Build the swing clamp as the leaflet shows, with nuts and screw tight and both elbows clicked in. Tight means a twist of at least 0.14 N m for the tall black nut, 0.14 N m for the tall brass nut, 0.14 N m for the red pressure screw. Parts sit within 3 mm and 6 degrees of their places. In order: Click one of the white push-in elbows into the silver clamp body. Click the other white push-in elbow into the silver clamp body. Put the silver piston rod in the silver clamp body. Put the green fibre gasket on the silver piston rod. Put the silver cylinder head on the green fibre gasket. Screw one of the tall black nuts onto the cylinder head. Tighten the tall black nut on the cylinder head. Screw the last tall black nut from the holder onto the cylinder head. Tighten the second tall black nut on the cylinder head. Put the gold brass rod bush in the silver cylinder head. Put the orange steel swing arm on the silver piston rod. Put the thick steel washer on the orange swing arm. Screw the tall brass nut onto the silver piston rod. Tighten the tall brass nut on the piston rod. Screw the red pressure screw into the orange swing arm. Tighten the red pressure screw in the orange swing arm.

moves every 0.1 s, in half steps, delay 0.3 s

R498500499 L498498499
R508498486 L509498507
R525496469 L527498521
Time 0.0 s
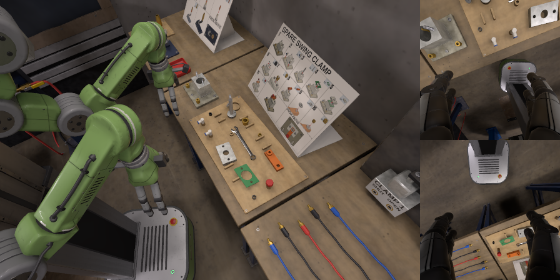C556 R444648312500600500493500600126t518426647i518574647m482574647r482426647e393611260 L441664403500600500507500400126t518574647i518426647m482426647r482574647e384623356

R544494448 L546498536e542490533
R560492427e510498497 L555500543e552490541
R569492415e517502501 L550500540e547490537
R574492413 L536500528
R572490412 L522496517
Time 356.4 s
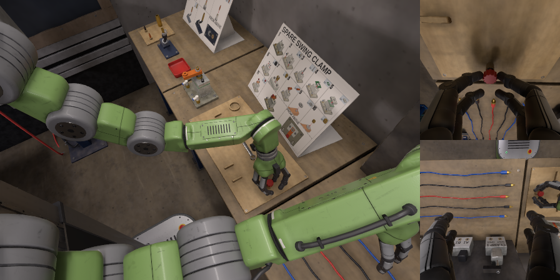C556 R557640279500600500453500588126t518426647i518574647m482574647r482426647e485601261 L524696326514595473589500546023t519519647i518480647m482483647r482517647e439629339

Lt500489497i500515496
hold
hold
Li500514495
hold
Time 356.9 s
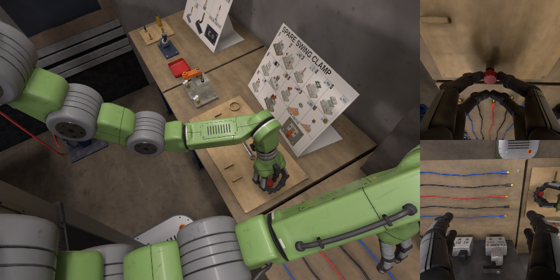C556 R557640279500600500453500588126t518426647i518574647m482574647r482426647e485601261 L524696326514595473589500546020t519518646i518482646m482493643r482506643e439629339

L496494502
L496472505500496500500
L492448514500488500500
L478440544505462504500
L461446579509432507500
L449456605510410510500
L445466615509402512500
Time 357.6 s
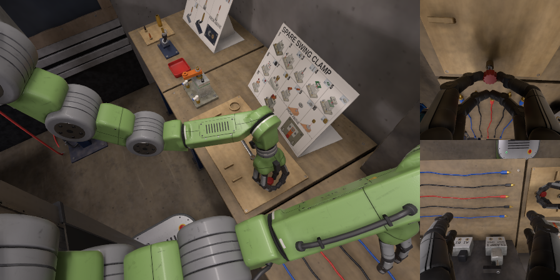C556 R557640279500600500453500588126t518426647i518574647m482574647r482426647e485601261 L524691327515595473587500549020t519518647i518482647m482493643r482506643e437629339

L445474619508398516500
L446476620504396518500
L448474622501396518500
L448474622499396517500
L443472621499396514500
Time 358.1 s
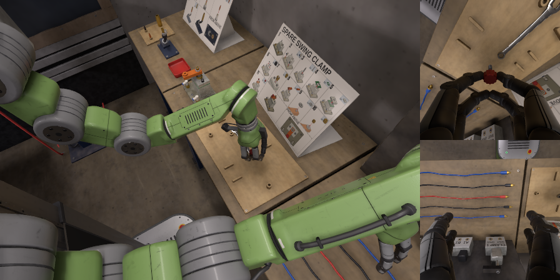C556 R557640279500600500453500588126t518426647i518574647m482574647r482426647e486601261 L511680355518598496522500598020t519518647i518482647m482493643r482506643e425633344

L437474619499396512500
L431472617497396508500
L427472613499396504500
L419474609504396501500
L414474606508396499500
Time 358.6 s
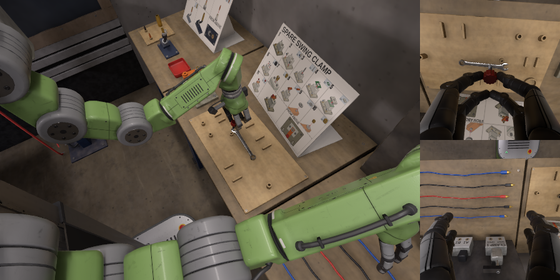C556 R557640279500600500453500588126t518426647i518574647m482574647r482426647e485601261 L498674383507600504444501583020t519518647i518482647m482493643r482506643e425632352

L411474603511396499500
L410472602516396500500
L408474598518396504500
L408474598517396508500
L409474599516396512500
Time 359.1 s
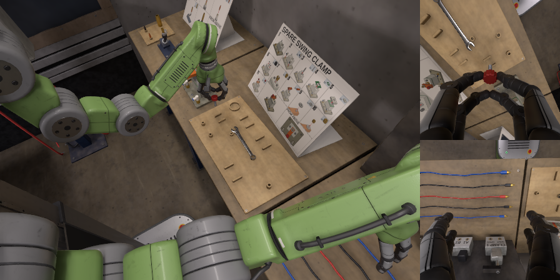C556 R557640279500600500453500588126t518426647i518574647m482574647r482426647e485601261 L478668411501599510400501506020t519518647i518482647m482493643r482506643e420631360

L411472600515398514500
L418474591512408514500
L428480578510422513500
L447492555507444511500
L465502531503464505500
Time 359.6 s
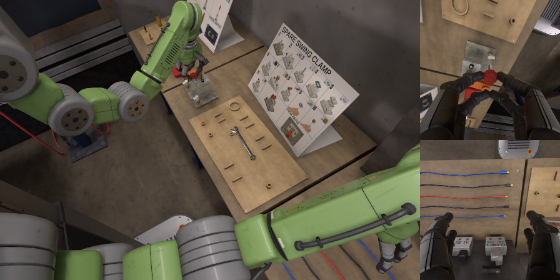C556 R557640279500600500453500588126t518426647i518574647m482574647r482426647e486601261 L455661436481597516434500425020t519518647i518482647m482493643r482506643e419627371

L483508512503484502500
L493506502502494501500
L498502499
hold
hold
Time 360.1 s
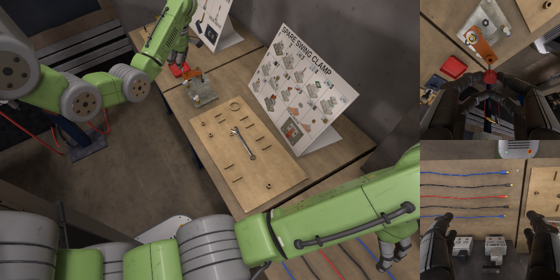C556 R557640279500600500453500588126t518426647i518574647m482574647r482426647e485601261 L443660449469595509473500404020t519518647i518482647m482493643r482506643e421622381

hold
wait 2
L498498496
L499498494
hold
hold
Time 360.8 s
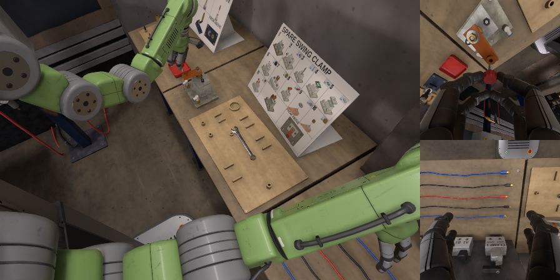C556 R557640279500600500453500588126t518426647i518574647m482574647r482426647e485601261 L443661449468594509474500404020t519518647i518482647m482493643r482506643e421622382

L498496496
hold
L500498497
L505502497e506494502
L511506496e507494501
hold
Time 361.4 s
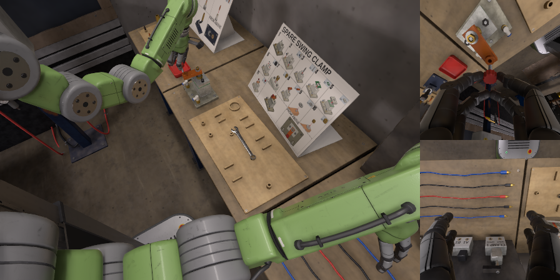C556 R557640279500600500453500588126t518426647i518574647m482574647r482426647e485601261 L443661448468594509474500404020t519518647i518482647m482493643r482506643e421622381

L502504497
L498502499
L497504498
L497504498
L498504499
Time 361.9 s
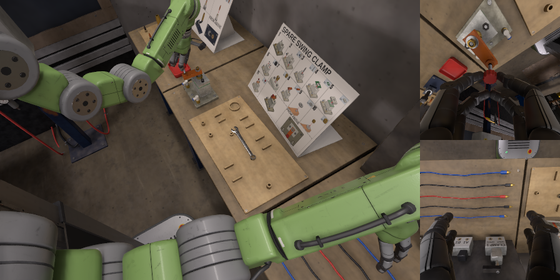C556 R557640279500600500453500588126t518426647i518574647m482574647r482426647e485601261 L445662448468594509474500403020t519518647i518482647m482493643r482506643e421622381

L500502497
hold
hold
hold
hold
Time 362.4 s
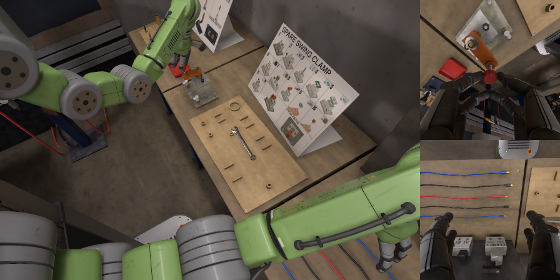C556 R557640279500600500453500588126t518426647i518574647m482574647r482426647e485601261 L445664448468594509474500403020t519518647i518482647m482493643r482506643e421622381

hold
L498500499
L498504499
L498508499
L498510499
L498510499
L497510498
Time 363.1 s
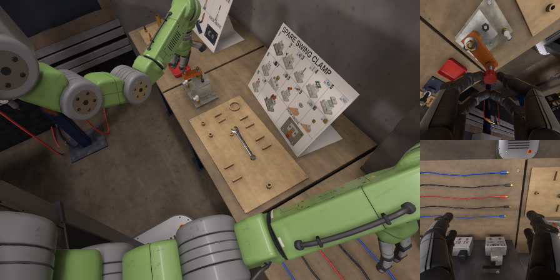C556 R557640279500600500453500588126t518426647i518574647m482574647r482426647e485601261 L445664448468594509474500404020t519518647i518482647m482493643r482506643e421623381

L498510496
L498510496
L498510499
L498506499
hold
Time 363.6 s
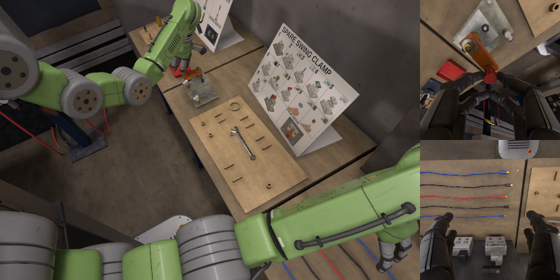C556 R557640279500600500453500588126t518426647i518574647m482574647r482426647e485601261 L445668448468594509474500404020t519518647i518482647m482493643r482506643e421624380

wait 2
Lt500495498i500509497m500502499r500498499
Lt500499500i500502500m500501500r500499500
Lt500501500i500499500m500499500r500501500
Lt500501500i500498500m500498500r500502500
Lt500502500i500498500m500498500r500502500
Lt500502500i500497500m500497500r500503500
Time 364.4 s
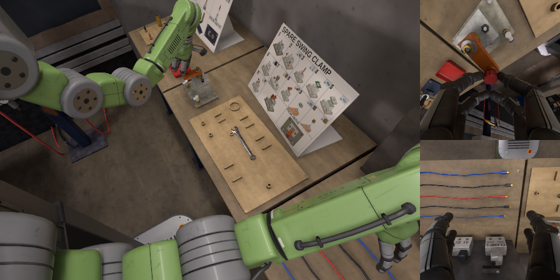C556 R557640279500600500453500588126t518426647i518574647m482574647r482426647e485601261 L445669448468594509474500404022t518519647i518481647m482493643r482507643e421624380

Lt500505500i500495500m500490502r500510502
Lt500503500i500497500m500488503r500512503
Lt500501500m500489503r500511503
hold
L498498496499500494500m500496501r500504501
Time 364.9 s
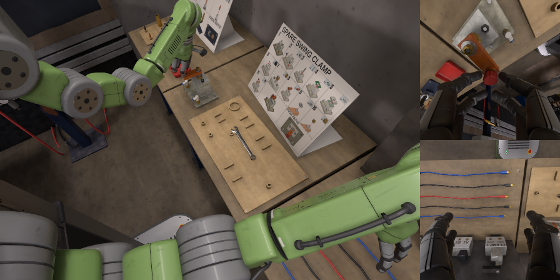C556 R557640279500600500453500588126t518426647i518574647m482574647r482426647e485601261 L445669448468594509474500404030t518523647i518477647m482486644r482513644e421625380

L497498495495500483500
L494498495491498473500
L492498494490498467500r500501500
L492498494492498465500
L493500492493498469500
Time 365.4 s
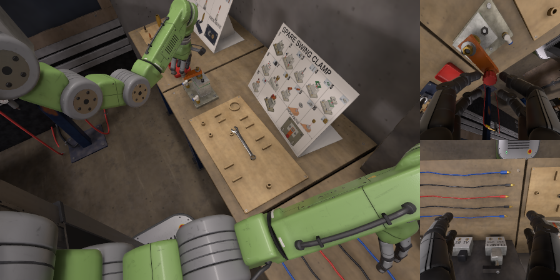C556 R557640279500600500453500588126t518426647i518574647m482574647r482426647e485601261 L445669447475597507474500403031t518523647i518477647m482477647r482523647e419625380

L495498493494492478500t500495500i500505500m500505500r500495500
L498500493496480489500t500494500
L500498497498492496500i500501500m500506500r500495500
L501498506500546500500t500498499i500505498m500503499r500497499
L503498510500598500500t500495497i500511496m500508496r500492496
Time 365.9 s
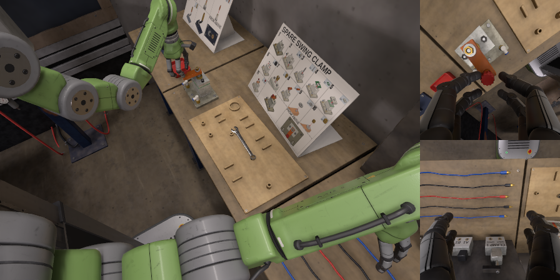C556 R557640279500600500453500588126t518426647i518574647m482574647r482426647e485601261 L444669446500600500481500402026t518519647i518478647m482480647r482520647e411629380

L507498513500622500500t500493496i500515495m500511495r500488495
L511498511500626500500t500493497m500510496
L514496508500626500500t500491497i500514495m500509497r500491497
L516496505501626498500i500512495m500505498r500495498
L517498501501626498500t500490497i500513496m500505499r500495499
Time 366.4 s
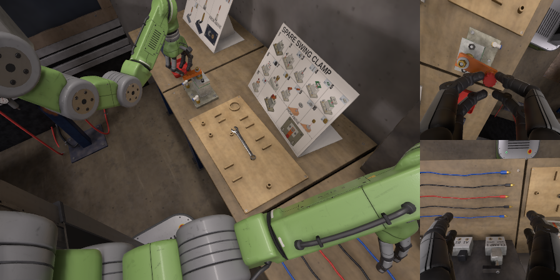C556 R557640279500600500453500588126t518426647i518574647m482574647r482426647e485601261 L446669448500600500426500433016t519516645i518484645m482490643r482510643e412627381

L519498495501626498500t500491498i500511497m500503500r500497500
L520498490500626500500t499492498i500509497m500501500r500499500
L520500488500626500500t499494498i500505498m500499500r500501500
L517502485500626500500t499495498i500502499m500496501r500504501
L514502483501626498500t499496499i500501500m500495502r500505502
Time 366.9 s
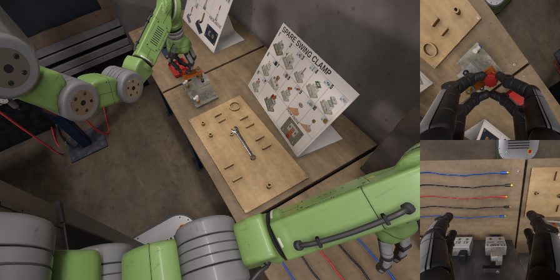C556 R557640279500600500453500588126t518426647i518574647m482574647r482426647e485601261 L450669449500600500412500547015t519517646i518486646m482493643r482507643e415623383

L513502480501626498500t499497499i500501500m500495502r500506502
L509502479500626500500r500503502
L503500477500626500500r500502501
L496500479498626499500t500496499i500505499r500499500
L492500478498624499500m500501500
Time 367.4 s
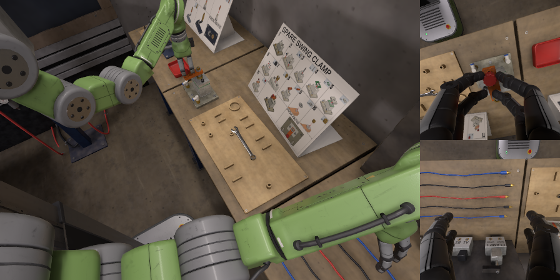C556 R557640279500600500453500588126t518426647i518574647m482574647r482426647e486601262 L453669445500600500503500600019t519517646i518482646m482488645r482513645e415621380

L488500480500624500500
L484500482500626500500
L481500485500626500500t499496499i501504499m500499500r500501500
L479498491500626500500t499497499i501503499
L479498494500626500500i501502499m500497501r500502501
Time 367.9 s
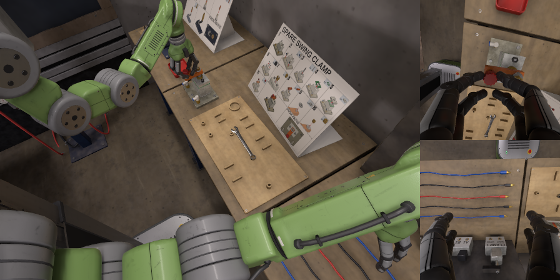C556 R557640279500600500453500588126t518426647i518574647m482574647r482426647e485601261 L451669442500600501586500551019t519517646i518482647m482488645r482512645e413620376

L480498500499626502500i501502499r500502501
L482498504499612502500t500498499i501502499m500499500r500501500
L486498505500582500500t500499500i500501500m500501500r500499500
L493498499500530500500t500501500i500500499m500501499r500500499
L502498491500456500500t500502500i500499500m500499500r500501500
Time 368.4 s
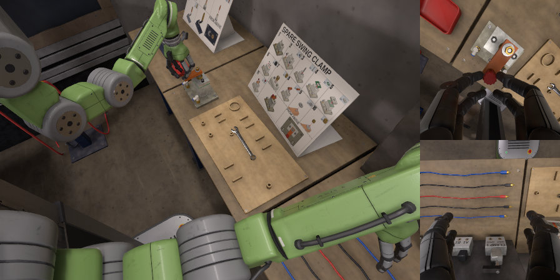C556 R557640279500600500453500588126t518426647i518574647m482574647r482426647e485601261 L447669442500600500584500446021t519518647i518481647m482486646r482514646e410617374

L510500487500400500500t500502500i500498500m500498500r500502500
L516500490500378500500t500503500i500497500m500497500r500503500
L518498494500374500500t500504500i500495500m500493501r500507501
L518498499500374500500i500497500m500493501r500507501
L518498504500374500500i500499500m500494501r500506501
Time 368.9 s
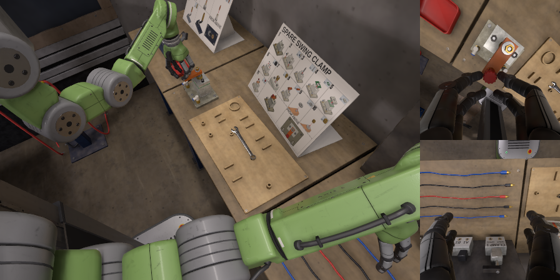C556 R557640279500600500453500588126t518426647i518574647m482574647r482426647e485601261 L447669441500600500593500464025t519520647i518479647m482485645r482515645e410617374

L515500507500374500500
L513498510500374500500
L510498513501374498500m500498500r500501500
L506498515501374498500r500501500
L502498517500374500500
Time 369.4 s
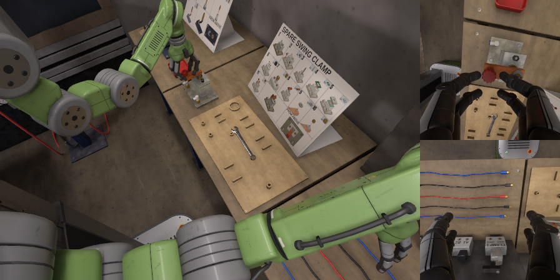C556 R557640279500600500453500588126t518426647i518574647m482574647r482426647e485601261 L452670442500600500574500567032t519524647i518476647m482478646r482522646e413620376

L498498519500374500500
L494498518500374500500
L489498514500374500500
L487498513500376500500
L484498510500376500500
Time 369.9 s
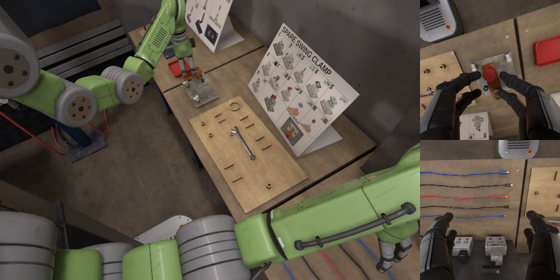C556 R557640279500600500453500588126t518426647i518574647m482574647r482426647e485601261 L453670446500600500472500596032t519524647i518476647m482476646r482523646e415622380

L482498506500374500500
L479498501500374500500
L478498498500374500500
L479498494500374500500
L482498491500376500500
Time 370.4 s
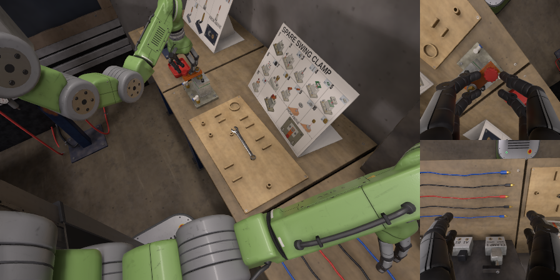C556 R557640279500600500453500588126t518426647i518574647m482574647r482426647e485601261 L449670450500600500400500506032t519524647i518476647m482476646r482523646e414624383

L483498486500376500500
L485498483500374500500
L491498483500392500500
L496498489500438500500
L499498494
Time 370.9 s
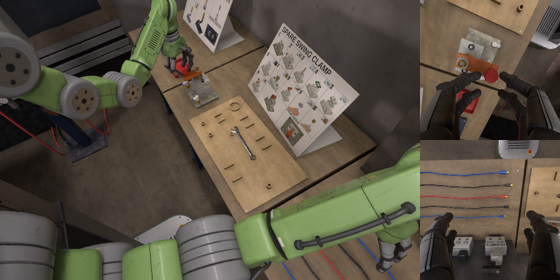C556 R557640279500600500453500588126t518426647i518574647m482574647r482426647e485601261 L445669448500600500441500419032t519524647i518476647m482476646r482523646e412627381

hold
hold
hold
L497498498500498500500t500497500i500503500m500502500r500498500
L498498496500484500500t500494500i500506500m500504500r500495500
L498498496500482500500
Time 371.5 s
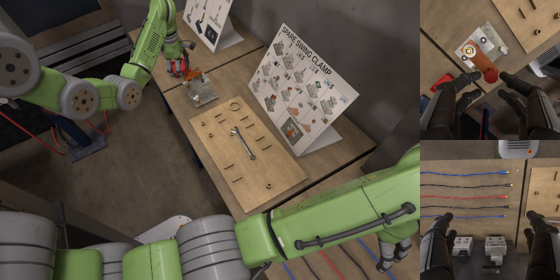C556 R557640279500600500453500588126t518426647i518574647m482574647r482426647e485601261 L445670446500600500476500403032t519524647i518476647m482476646r482523646e411629380

L500498503500528500500t500496500i500505500m500504500r500495500
L503498510500586500500t500499499i500501499m500504500
L507498513500618500500t499495498i500507497m500505498r500495498
L511498511500624500500t499490496i500514494m500510496r500489495
L514496511501626498500t500487495i500518493m500514494r500485493
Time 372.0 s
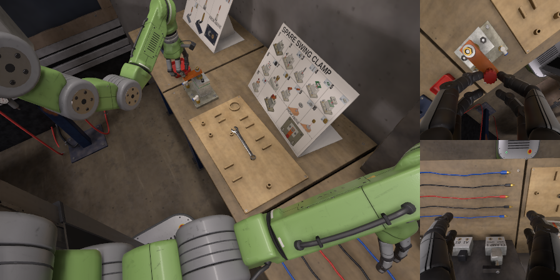C556 R557640279500600500453500588126t518426647i518574647m482574647r482426647e485601261 L445670447500600500467500406022t519519647i518481647m482481646r482518646e411629380

L515496507501626498500m500511496r500489496
L517496501500626500500t500488496i500517494
L518496496502626501500t500489496i500515495m500502500r500498500
L519496492501626498500t500490497i500513496m500501500r500499500
L517498488501626498500t500492498i500511497m500499501r500501501
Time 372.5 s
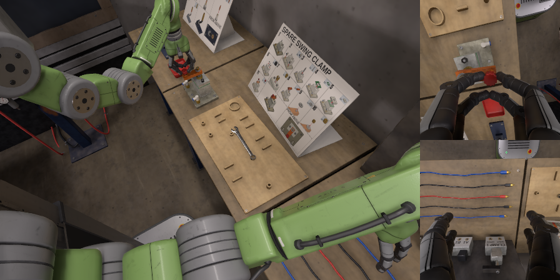C556 R557640279500600500453500588126t518426647i518574647m482574647r482426647e485601261 L448670450500600499400500498018t519517646i518483646m482493642r482506642e414624383

L514500485500624500500t499493497i500509497m500497501r500503501
L512500481500624500500t499494498i500507498m500496502r500505502
L510500480500626500500t499495499i500504499m500494502r500506502
L506500479500626500500r500505502
L502500478500626500500
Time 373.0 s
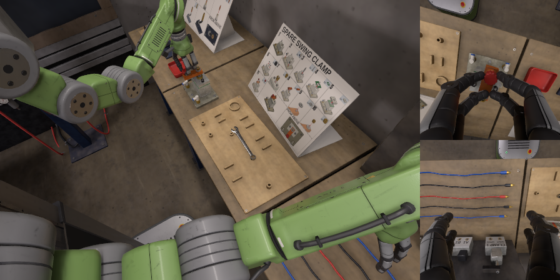C556 R557640279500600500453500588126t518426647i518574647m482574647r482426647e485601261 L452669448500600500444500583019t519518647i518483646m482491643r482507643e415623382

L497500478500626500500
L492500478500626500500t500497499i500505499m500498501r500502501
L488500480498626499500t500498499i500504499m500497501r500502501
L484500482498626499500i500503499r500503501
L481500485500626500500i500502499m500498500
